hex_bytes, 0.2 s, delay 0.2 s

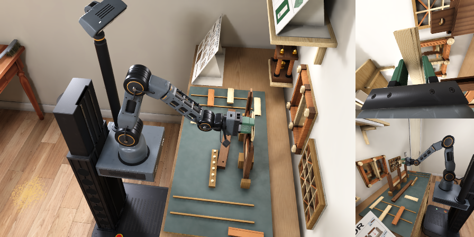R 274 1013 931, 98 2 -17, -2 100 -1, 35. Base. Camera 1322, -2 72 70, 100 3 0

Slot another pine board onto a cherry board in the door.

7FD80B80B800800800B67800800800
